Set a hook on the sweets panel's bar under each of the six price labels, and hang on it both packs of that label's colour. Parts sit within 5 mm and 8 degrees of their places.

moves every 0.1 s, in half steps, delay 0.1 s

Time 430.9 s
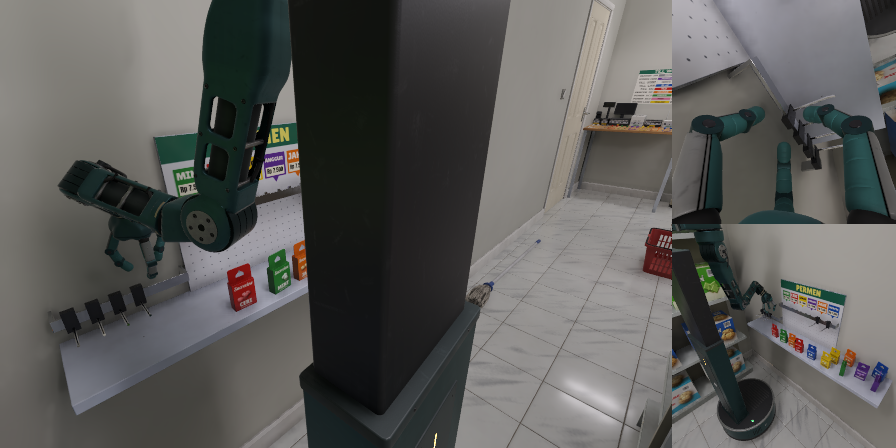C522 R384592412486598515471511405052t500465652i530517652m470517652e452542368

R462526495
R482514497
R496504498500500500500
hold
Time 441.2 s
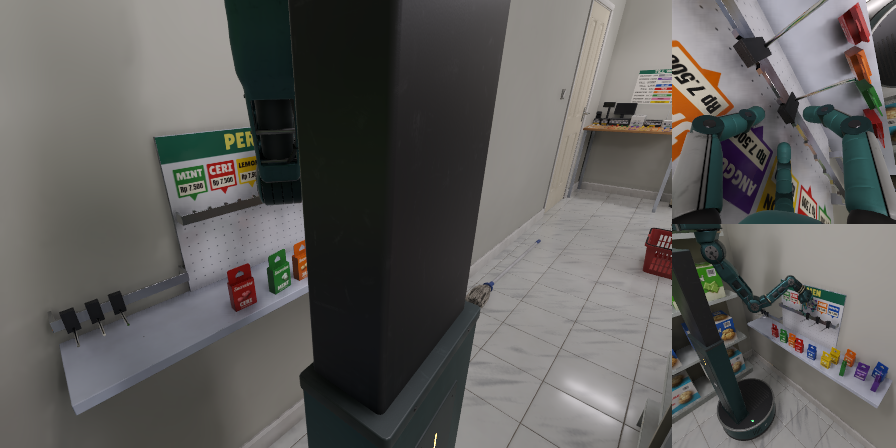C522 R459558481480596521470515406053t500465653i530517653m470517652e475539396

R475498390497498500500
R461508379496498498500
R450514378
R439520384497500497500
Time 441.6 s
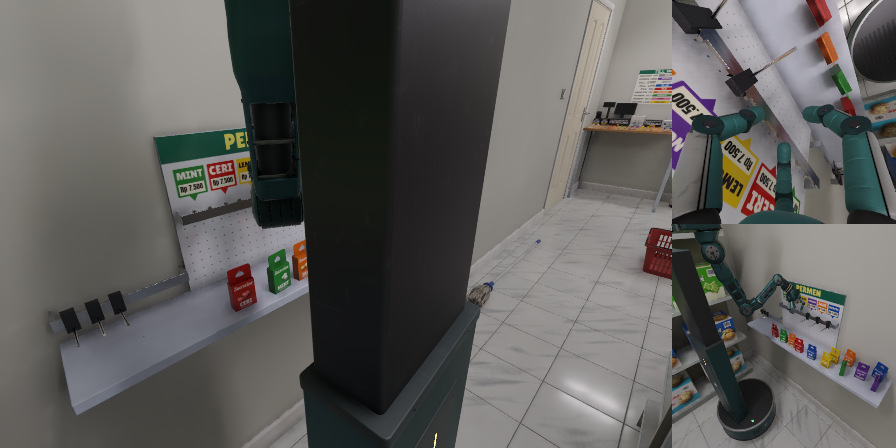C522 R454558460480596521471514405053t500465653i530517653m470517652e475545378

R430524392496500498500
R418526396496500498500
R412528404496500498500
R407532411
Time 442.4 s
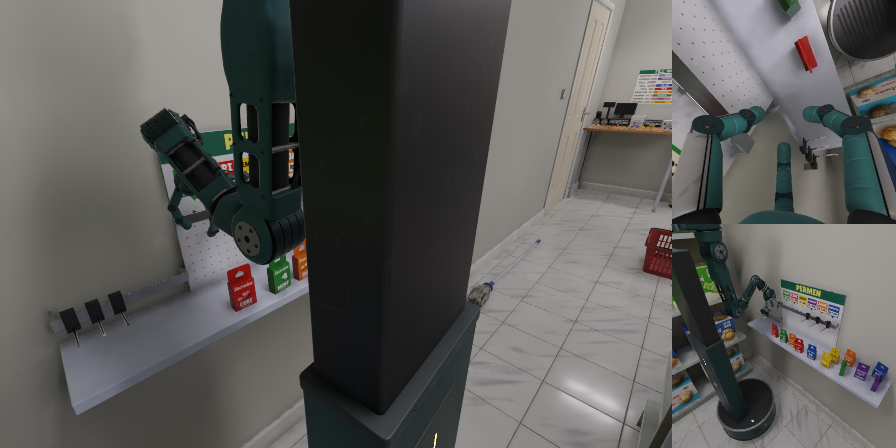C522 R417570420484597518471513405053t500465653i530517653m470517652e471547364

R385544447
R383548454
R384552462496500501500
R392556468
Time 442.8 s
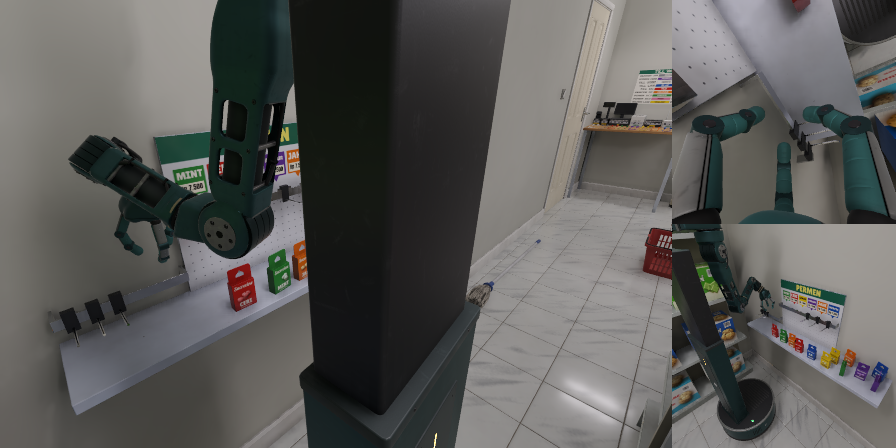C522 R393580409485597517471512405053t500465653i530517653m470517652e455543366

R407556476497500500500
R429552481
R454542489
R476528494
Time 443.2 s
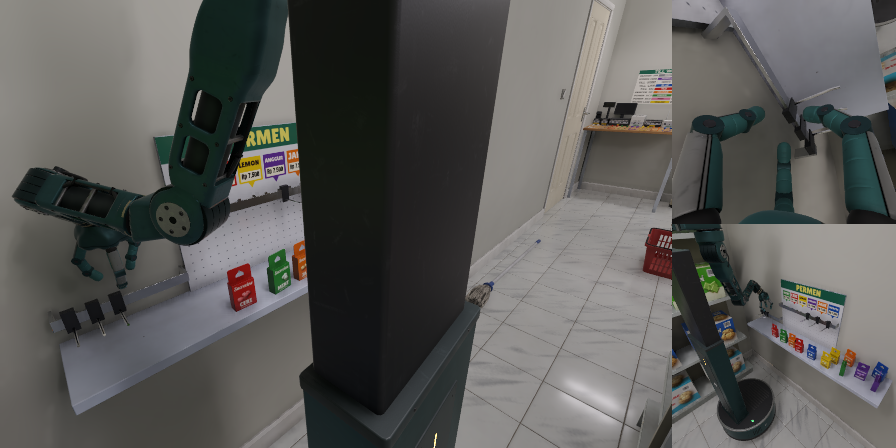C522 R375592404486598515471511405053t500465653i530517653m470517652e442538367

hold
hold
hold
R500500500
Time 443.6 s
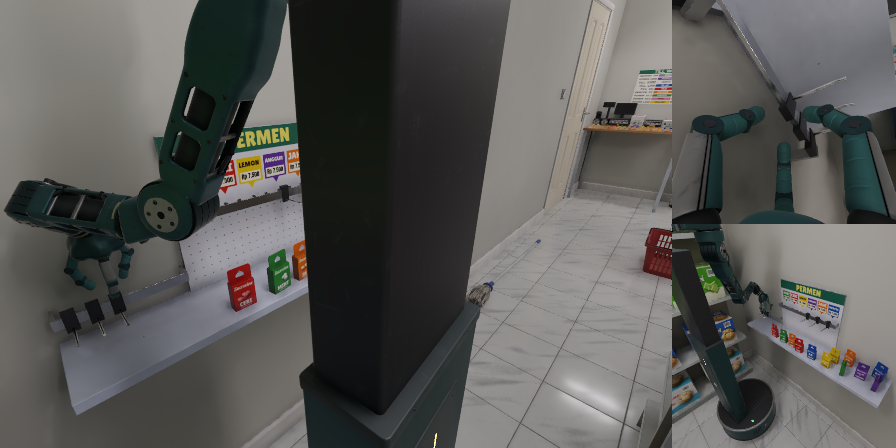C522 R373594403485598515471510405053t500465653i530517653m470517652e441538367

R497510503t500505500i495497500m504498500
R495528507
R495540509t500505500
R495540509t500505500i495497500m504498500
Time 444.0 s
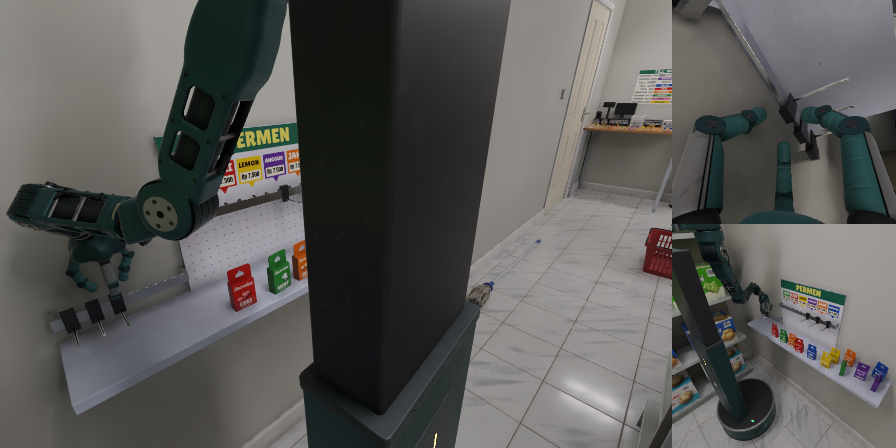C522 R373598404486598515471510405045t500470653i526515653m473516652e440537367

R495532507t500505500i495497500m504498500
R495520504t500505500i495497500m504498500
R497510503t500505500i495497500m504498500
Rt500505500i495497500m504498500
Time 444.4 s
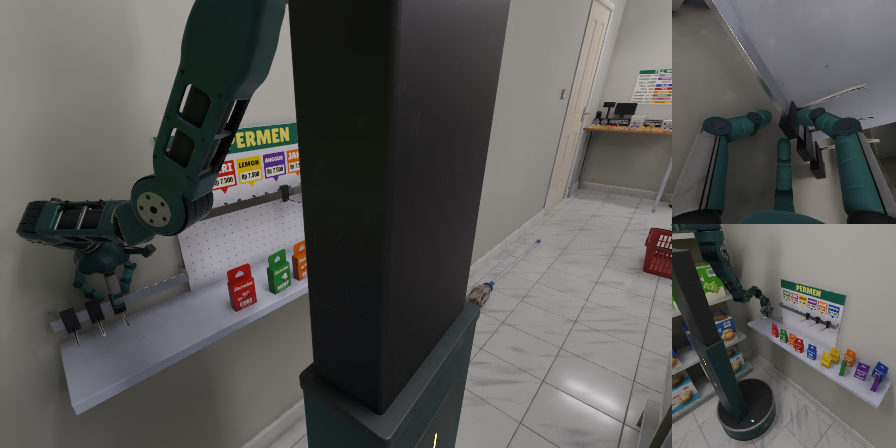C522 R371604405486598515471510405034t500475652i521512653m477513652e438536368

Rt500505500i499500500m504498500
Rt500505500m504498500
Rt500505500i500500499m504498500
Rt500505500m504498500
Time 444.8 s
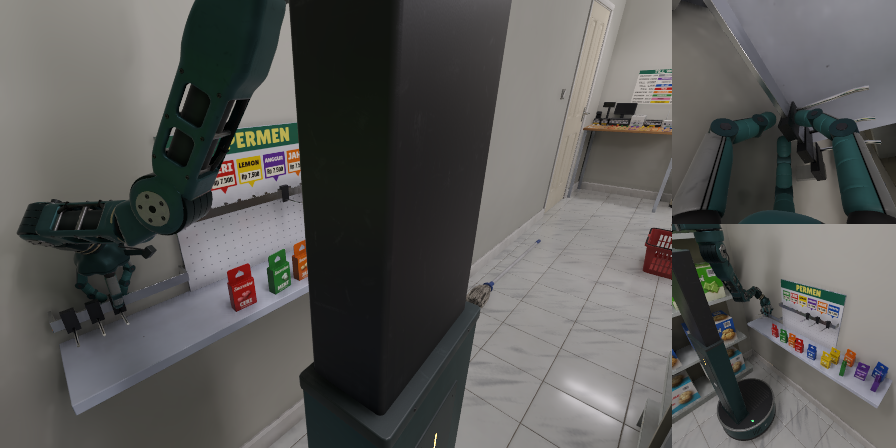C522 R371604405485598515471510405025t500482653i520512653m482511652e438536368

Rt500505500m504498500
R500500500t500505500m504498500
Rt500505500m504498500
Rt500505500m504498500
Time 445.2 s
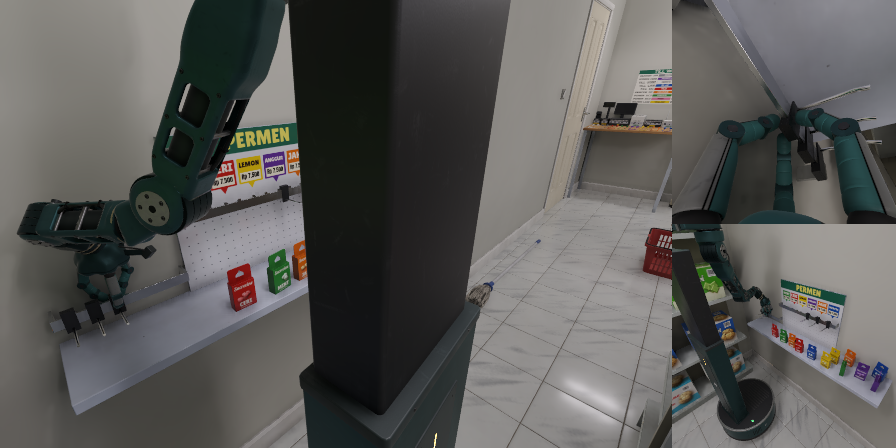C522 R371604405485598515471510405019t500488653i521512653m485508652e438536368

Rt500505500m504498500
Rt500505500m504498500
Rt500505500m504498500
Rm504497500
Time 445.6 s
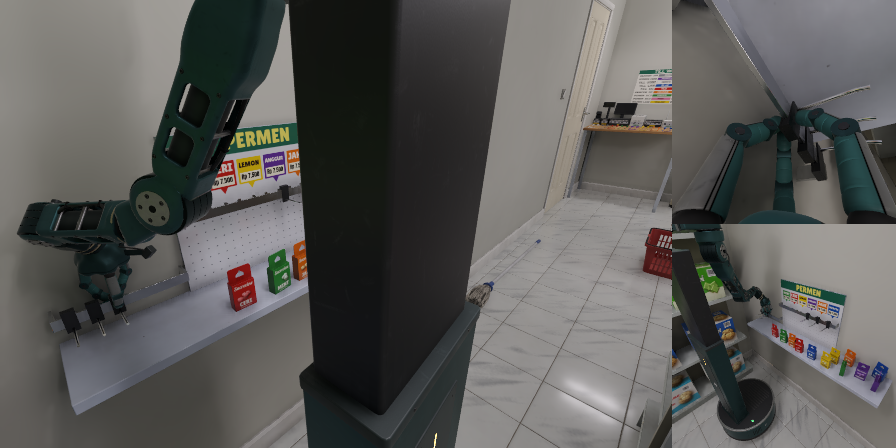C522 R371604406485598515471510405012t500493653i521512653m490506653e438536368

Rm504497500
Rt500502499m505497500
Rt500505498i496498499m504498498
Rt500509495i490494496m509495494
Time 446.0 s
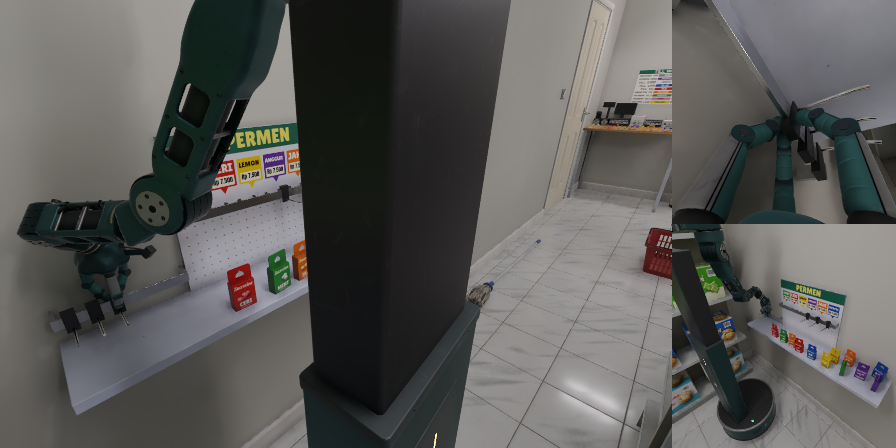C522 R371604406485598515471510405010t500494654i521512653m492505654e438536368

Rt500514493i485491493m514492490
Rt500514492i484491492m515491489
Rt500514492i484491492m515491490
Rt500514492
hold
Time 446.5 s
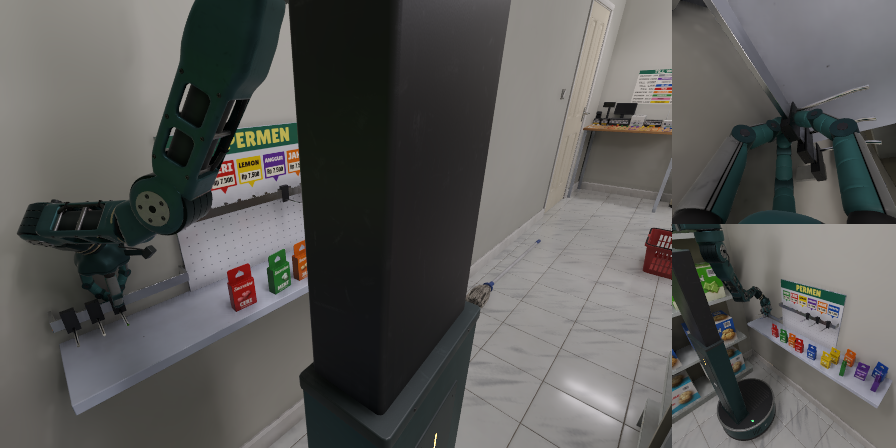C522 R372604405485598515471510405007t500495653i519511652m493504652e438536368

hold
R498498501
hold
hold
hold
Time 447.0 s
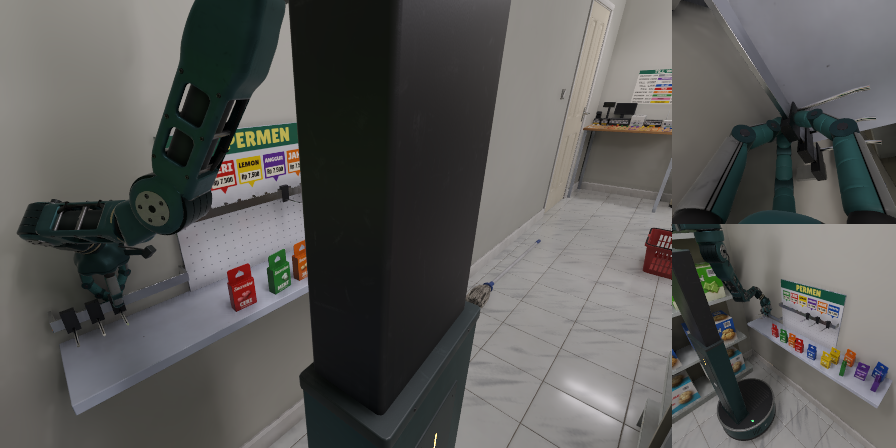C522 R371604405485598515471510405007t500495653i519511652m493504652e438536368

R500480503
R500460503
R500448500
R501442502
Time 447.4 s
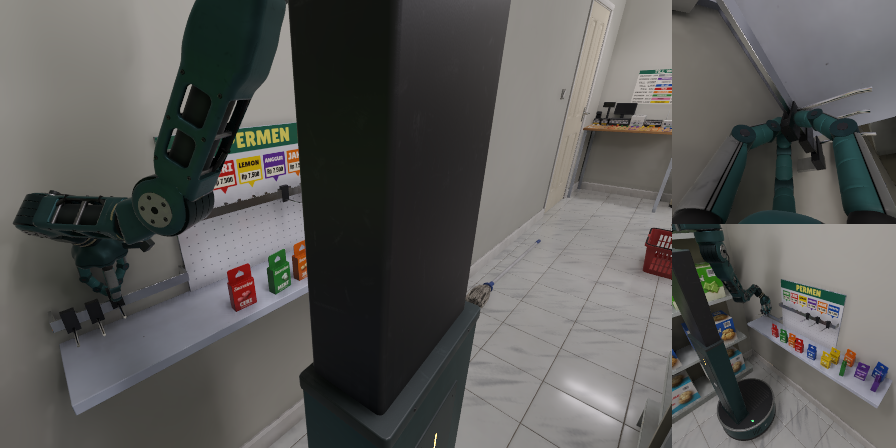C522 R371597406485598515471510405007t500495653i519511652m493504652e439536368

R511432504
R528424505
R554420512500500500500
R579420520501500502500
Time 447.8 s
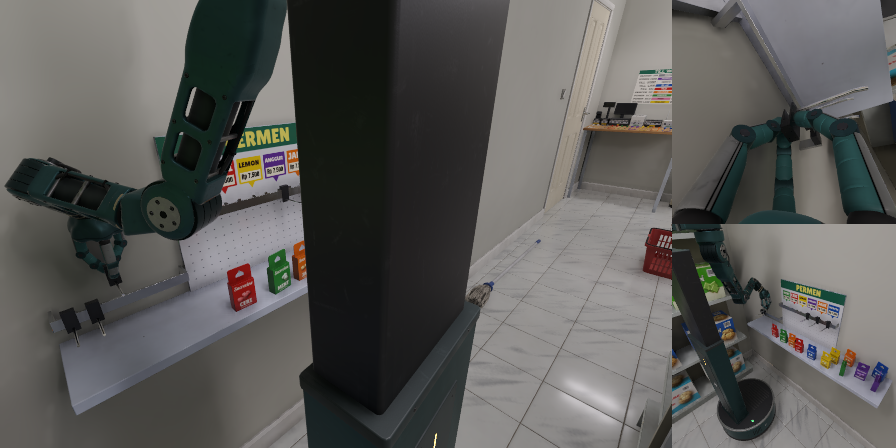C522 R377581407485598515471510405007t500495653i519511652m493504652e444539368

R598428530
R606438536503500500500
R607448546503500500500
R608454553
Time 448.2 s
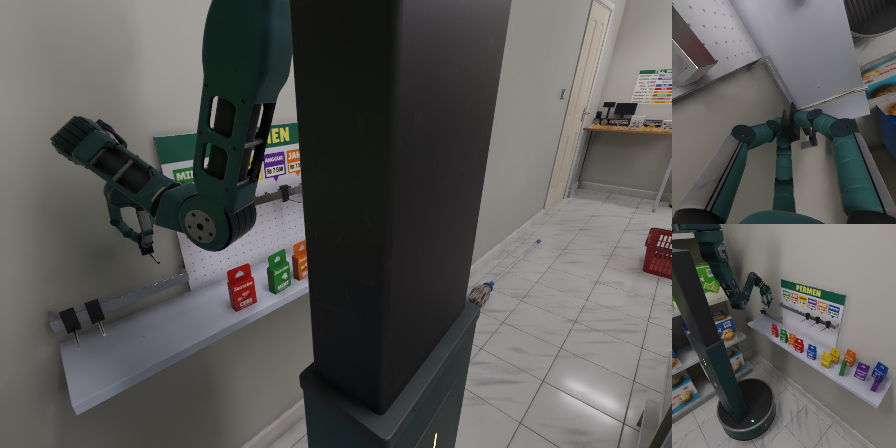C522 R401566416483597517471511405007t500495653i519511652m493504652e458544368

R604462562503500500500
R602466568
R600470575503502500500
R595474582504502502500
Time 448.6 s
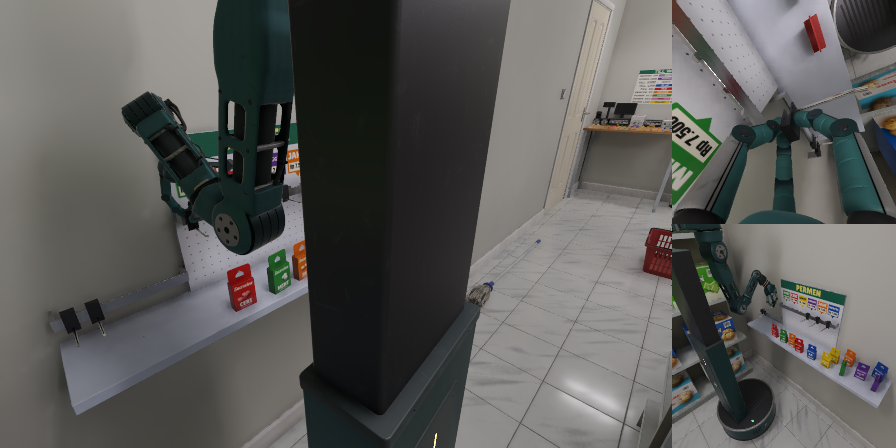C522 R420560429482597518471512405007t500495653i519511652m493504652e467546370

R587482589
R580486595503500500500
R572492601503500500500
R565496605504500502500
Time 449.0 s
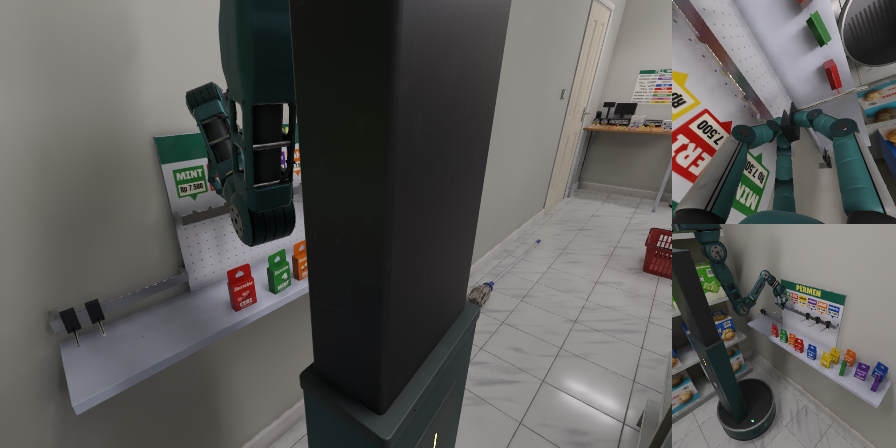C522 R438557449481596519471513405007t500495653i519511652m493504652e470545377

R551502598
R536508587
R521510566
R510508546
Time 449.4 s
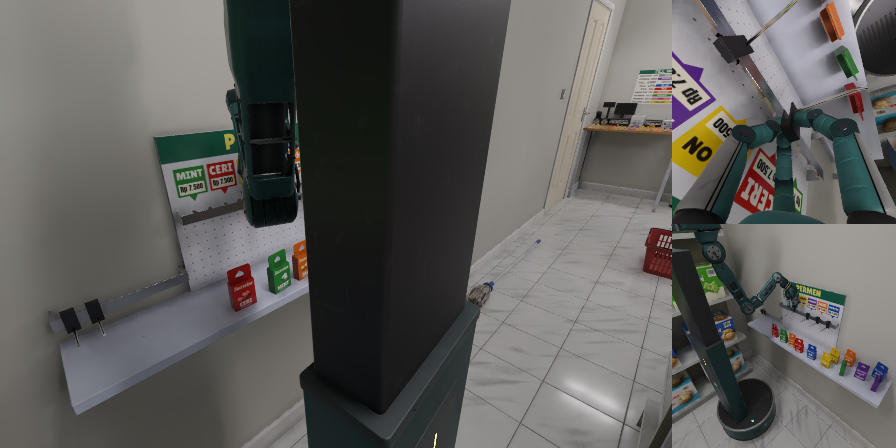C522 R446558467480596520471513405007t500495653i519511652m493504652e471542388

R502504522
R500502506
R497500500503500500500
hold
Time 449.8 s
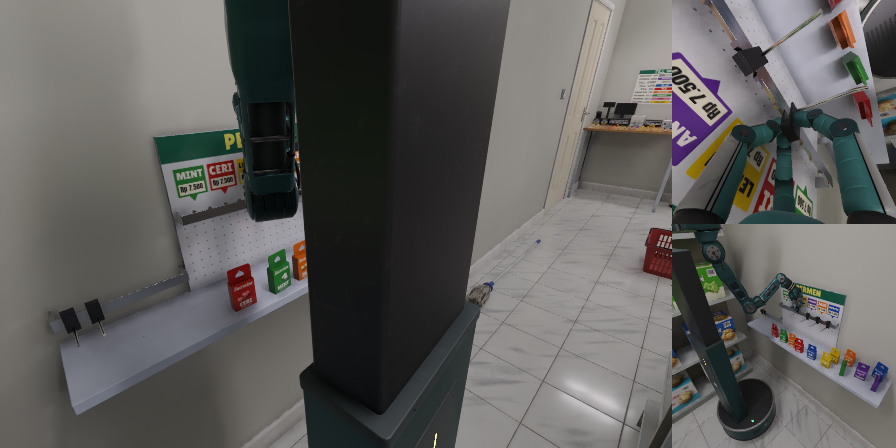C522 R447558470480596521471514405007t500495653i519511652m493504652e471542389

hold
R489500509
R481502518
R481508518500502500500
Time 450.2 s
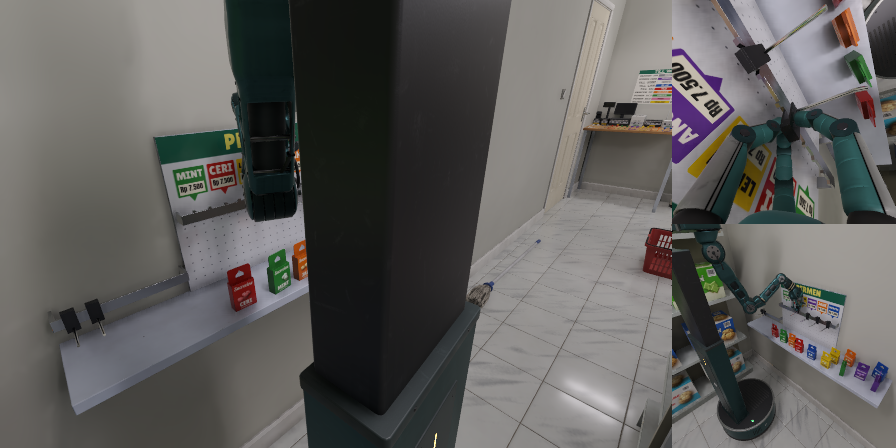C522 R445558472480596521471515405007t500495653i519511652m493504652e470541391

R489514512
R494520505
R497524503
R498528501
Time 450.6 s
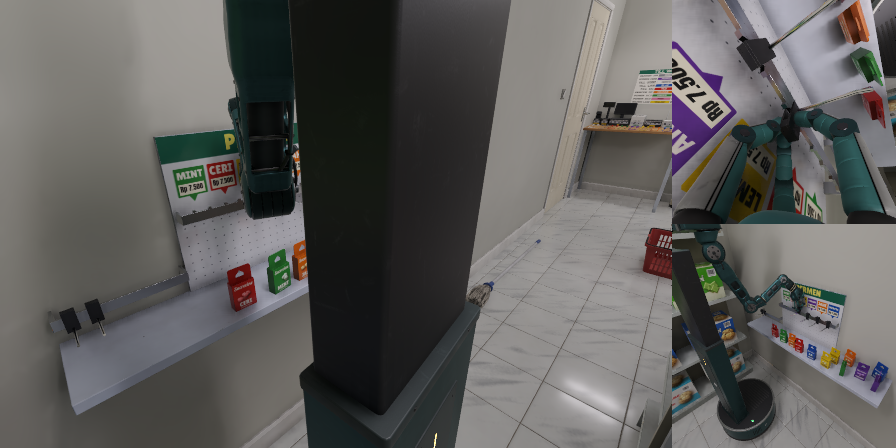C522 R443562474480596521470515406007t500495653i519511652m493504652e469541391

R498532501
R498526501
hold
hold
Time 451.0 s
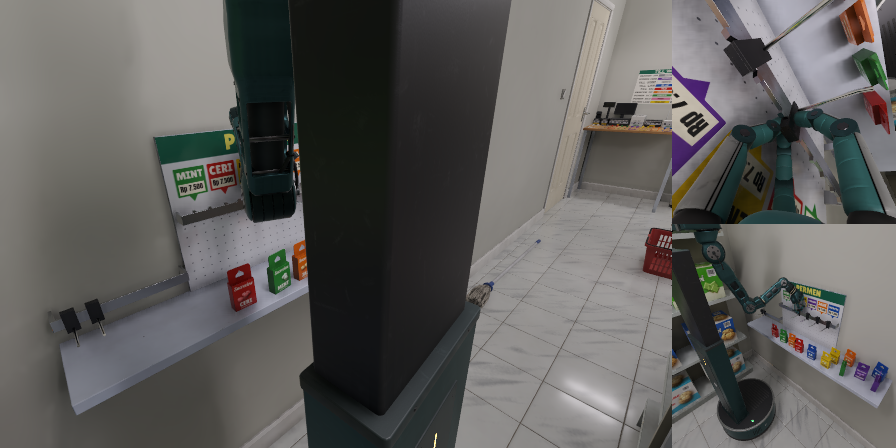C522 R443566474481596521470515406007t500495653i519511652m493504652e470542389

hold
Ri485491493
Rt500504496i491495496m506497495
Rt500485499i502501499m490506499
Rt500475500i510506500m479512500
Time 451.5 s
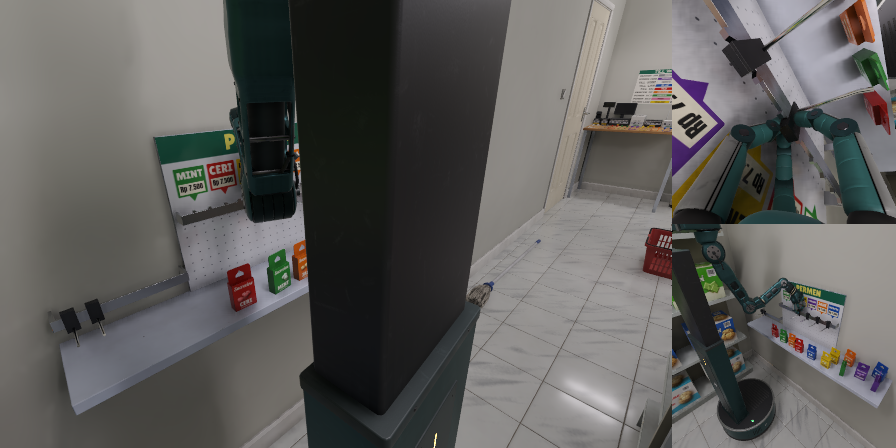C522 R443566474480596521470515406010t500492652i520511652m492505651e470542389

Rt500477500i511506501m478513501
Rt500481500i510506501m483510501
Rt500491500i504502501m492505501
Rt500496500
